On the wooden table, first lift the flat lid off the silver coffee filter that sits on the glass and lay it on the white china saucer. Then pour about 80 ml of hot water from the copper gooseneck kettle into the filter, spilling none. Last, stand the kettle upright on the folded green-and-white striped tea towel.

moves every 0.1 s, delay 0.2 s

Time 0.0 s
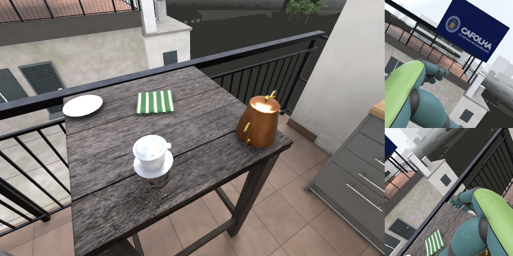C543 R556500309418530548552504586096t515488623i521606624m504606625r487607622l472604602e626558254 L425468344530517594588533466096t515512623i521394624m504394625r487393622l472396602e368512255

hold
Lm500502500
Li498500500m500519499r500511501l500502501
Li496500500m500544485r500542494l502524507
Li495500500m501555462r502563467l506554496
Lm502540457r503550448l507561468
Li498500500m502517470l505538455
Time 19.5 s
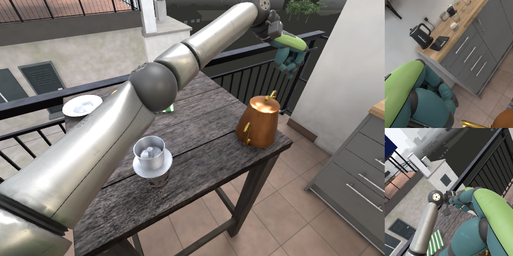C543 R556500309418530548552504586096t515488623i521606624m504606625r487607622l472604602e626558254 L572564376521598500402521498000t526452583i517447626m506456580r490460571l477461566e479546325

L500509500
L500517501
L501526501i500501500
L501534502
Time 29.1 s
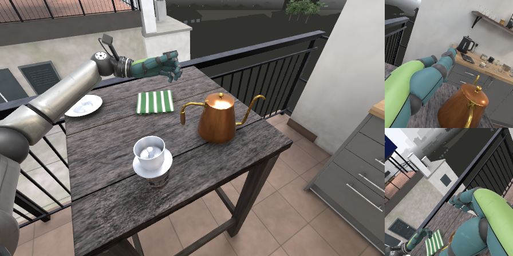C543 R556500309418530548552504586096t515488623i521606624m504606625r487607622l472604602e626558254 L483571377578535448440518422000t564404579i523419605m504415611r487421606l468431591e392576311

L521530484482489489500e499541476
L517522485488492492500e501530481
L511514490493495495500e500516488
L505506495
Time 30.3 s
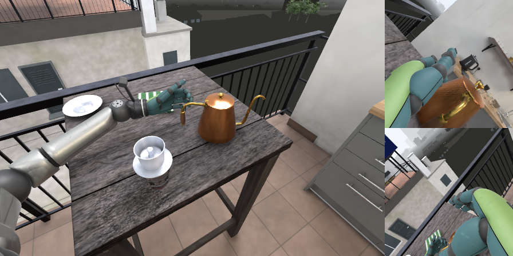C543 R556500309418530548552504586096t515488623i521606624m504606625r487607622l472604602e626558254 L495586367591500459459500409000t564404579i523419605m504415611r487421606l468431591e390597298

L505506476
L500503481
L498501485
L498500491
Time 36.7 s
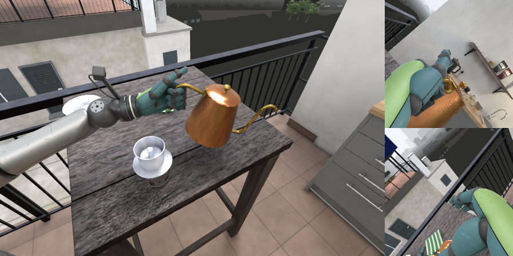C543 R556500309418530548552504586096t515488623i521606624m504606625r487607622l472604602e626558254 L496559336591493459459506409000t554400578i524452559m506456553r488460553l471453573e376585289

L464467491501500496500r500498498l500501499e493514474
L460468500501500496500i500499497r500498498l500501499e498519479
L457471505501500496500r499498498l500501499e501519483
L455475508r499498498l500501499e502518486
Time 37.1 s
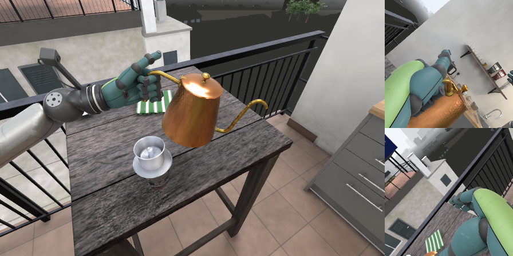C543 R556500309418530548551504586096t515488623i521606624m504606625r487607622l472604602e626558254 L482546330591492459460508409000t554400578i524452559m506456553r488460551l471454572e368582277

L453478509500499496500l500501499e504518488
L452484507500499496500r500499498l500501499e505520488
L449489504500500495500l501500499e506521487
L449497499500500496500r500499498l501500499e508524484
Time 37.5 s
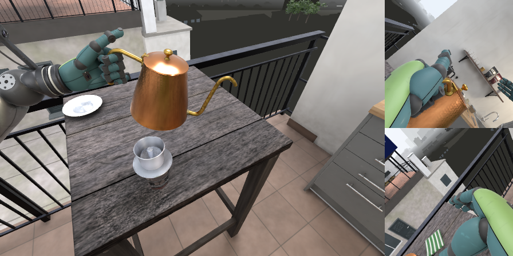C543 R556500309418530548552504586096t515488623i521606624m504606625r487607622l472604602e626558254 L464536332591491460461509408000t554400578i524452558m506456553r488460550l471456571e368587270

L451504494l500500499e509526482
L453511488500500496500r500499498l500501499
L456515483l500501499
L459520479501500497500l500500499
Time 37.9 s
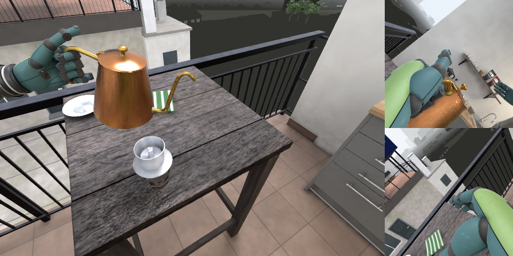C543 R556500309418530548552504586096t515488623i521606624m504606625r487607622l472604602e626558254 L443536331591489461462509408000t554400578i524452558m506457552r488461548l472456570e370596263

L462522476l500500499
L465524473500500497500l500500499
L469524472l500500499
L475522476l500500499e511513475
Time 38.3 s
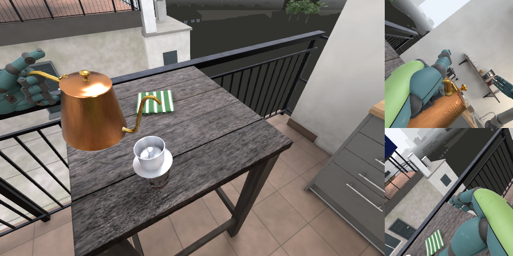C543 R556500309418530548552504586096t515488623i521606624m504606625r487607622l472604602e626558254 L426545321592488462463510408000t554400578i524453558m506457552r488461547l472456568e375607252

L480518480l500500499e509509479
L485514484r499499499l500500499e508508486
L490509489l500500499e507507491
L495504494l500500499e505505496
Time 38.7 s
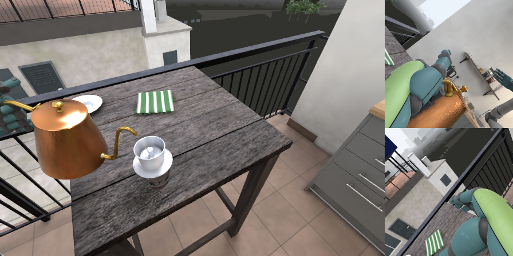C543 R556500309418530548552504586096t515488623i521606624m504606625r487607622l472604602e626558254 L416554311592487462463510408000t554400578i524453558m506457552r488461547l472456567e380613241

Ll500500499e503503500
Ll500500499
Ll500500499
Ll500500499
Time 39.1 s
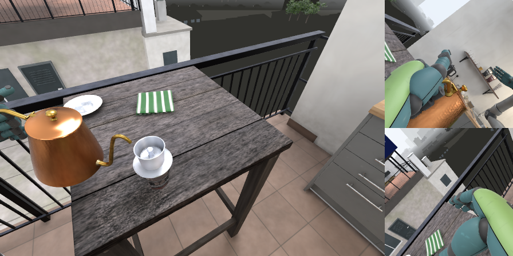C543 R556500309418530548552504586096t515488623i521606624m504606625r487607622l472604602e626558254 L414556309591487462463510408000t554400578i524453558m506457552r488461547l471456566e381614238

L501498503501499499500l500500499
L501498506501499500500l500500499
L502497510502499502500l500500499
L503497512502498503500l500500499
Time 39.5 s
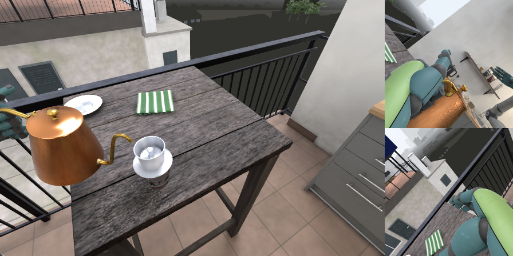C543 R556500309418530548552504586096t515488623i521606624m504606625r487607622l472604602e626558254 L414556310592488462463510408000t554400578i524453558m506457552r488461547l471456565e381614238

L503497512502497504500l500500499
L504497510502497504500l500500499
L504496508502498504500l500500499
L504496505502499504500l500500499
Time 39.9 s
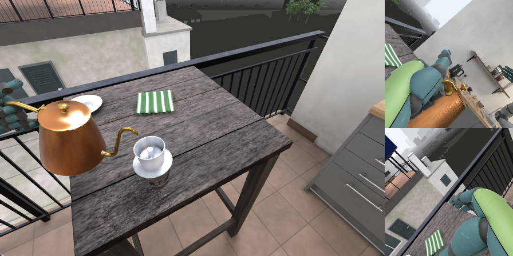C543 R556500309418530548552504586096t515488623i521606624m504606625r487607622l472604602e626558254 L415556315593496465465509407000t554400578i524453558m506457552r488461547l471456563e378612242

L504496503501500504500l500500499
L504495500501500504500l500500499
L503495499501500503500l500500499
L502497499501500503500l500500499
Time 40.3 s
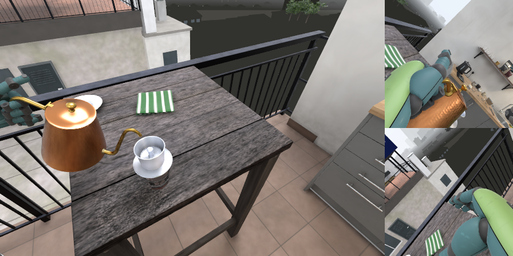C543 R556500309418530548552504586096t515488623i521606624m504606625r487607622l472604602e626558254 L417555318594504465465507407000t554400578i524453558m506457552r488461547l471456562e376608244

L502498500l500500499
L501498500l500500499
Ll500500499
hold
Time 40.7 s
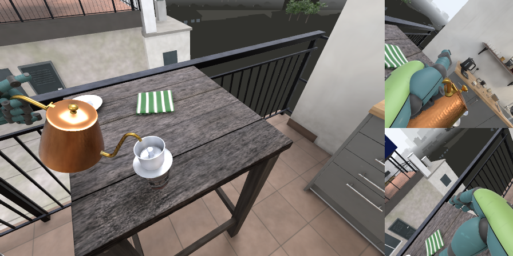C543 R556500309418530548552504586096t515488623i521606624m504606625r487607622l472604602e626558254 L418555317593509466465506407000t554400578i524453558m506457552r488461547l471456561e374606245

Ll500500499
L500498499501500499500
hold
L501498499502500500500l500500499
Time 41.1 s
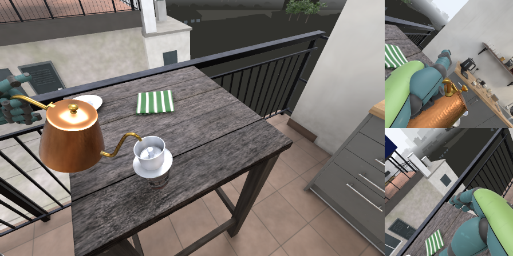C543 R556500309418530548552504586096t515488623i521606624m504606625r487607622l472604602e626558254 L418555317593509466465506407000t554400578i524453558m506457552r488461547l471456561e374606245

L502498499502500501500
L502497499502500502500
L502497499502500502500l500500499
L502497499502500502500
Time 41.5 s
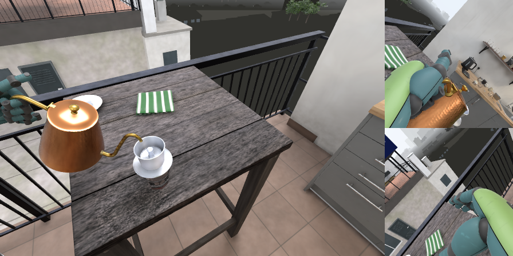C543 R556500309418530548552504586096t515488623i521606624m504606625r487607622l472604602e626558254 L418555317593512466465507407000t554400578i524453558m506457552r488461547l471457560e374606245

L503497499502499502500
L503496499501500503500
L503496499501500503500
L503496499501500502500l500500499
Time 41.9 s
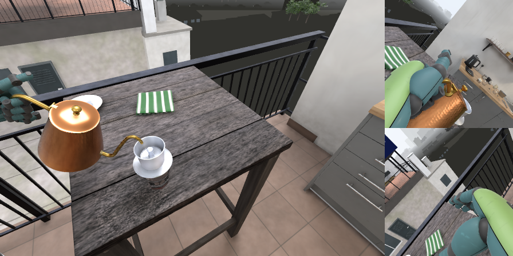C543 R556500309418530548552504586096t515488623i521606624m504606625r487607622l472604602e626558254 L419555317593517467465507407000t554400578i524453558m506457552r488461547l471457560e373605246

L503496499501500501500
L502495500501500502500
L502495500
L502495499501500501500
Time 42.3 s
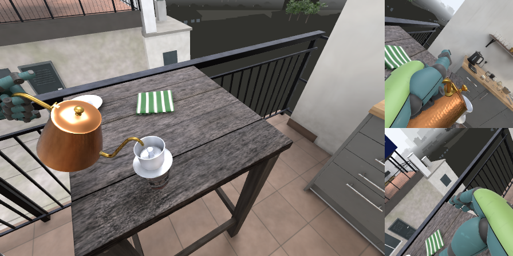C543 R556500309418530548552504586096t515488623i521606624m504606625r487607622l472604602e626558254 L420554317592521466465505407000t554400578i524453558m506457552r488461547l471457560e372603247

L502495499501500501500
L502495500501500501500
L502495500501500501500
L502495499501500501500
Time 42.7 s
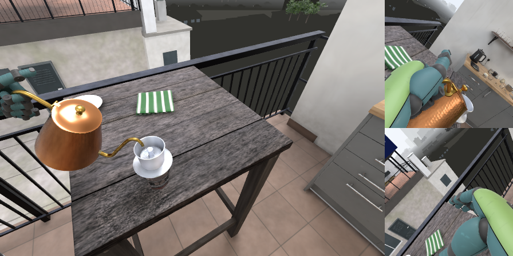C543 R556500309418530548552504586096t515488623i521606624m504606625r487607622l472604602e626558254 L421553316591524466464504407000t554400578i524453558m506457552r488461547l471457560e371601247

L501495499501500501500
L501496500
L501496500501500501500
L501496500
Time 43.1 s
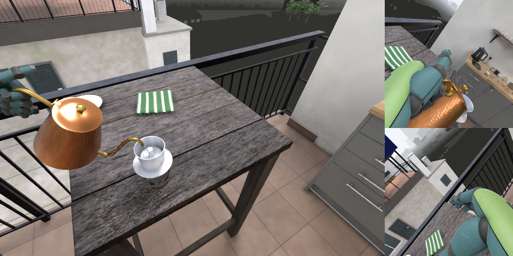C543 R556500309418530548552504586096t515488623i521606624m504606625r487607622l472604602e626558254 L422551316590527466464503407000t554400578i524453558m506457552r488461547l471457560e370600248

L501496500501500500500
L501496500501500500500
L502496499501500501500
L502496499
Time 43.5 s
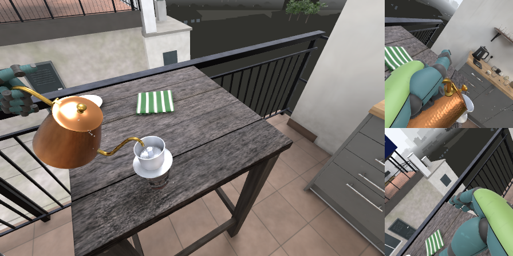C543 R556500309418530548552504586096t515488623i521606624m504606625r487607622l472604602e626558254 L423551316590528466464503407000t554400578i524453558m506457552r488461547l471457560e369599249

L501495500501500500500
L501495500501500500500
L501496500501500501500
hold
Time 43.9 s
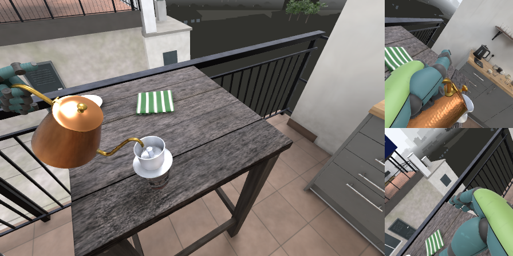C543 R556500309418530548552504586096t515488623i521606624m504606625r487607622l472604602e626558254 L423550316589530466464503407000t554400578i524453558m506457552r488461547l471457560e369598250

L501497499501500500500
L501496499501500500500
L501496500
L501496500501500501500
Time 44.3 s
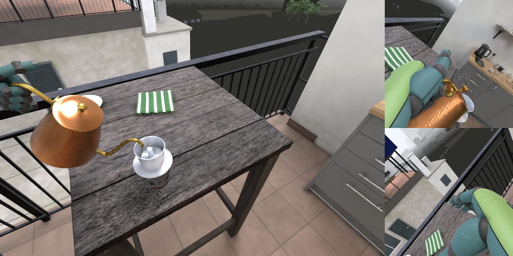C543 R556500309418530548552504586096t515488623i521606624m504606625r487607622l472604602e626558254 L424549316589532467464502407000t554400578i524453558m506457552r488461547l471457560e368597250

hold
L501497500
L501497500501500500500
hold
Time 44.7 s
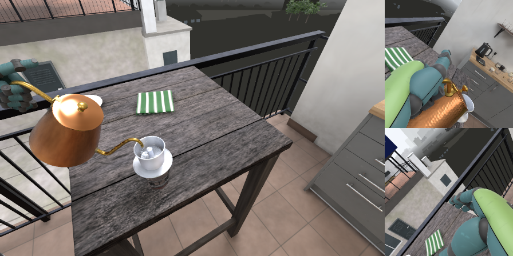C543 R556500309418530548552504586096t515488623i521606624m504606625r487607622l472604602e626558254 L424548316588533467464502407000t554400578i524453558m506457552r488461547l471457560e368596251

L500497499
L500497500501500500500
L501497500
hold
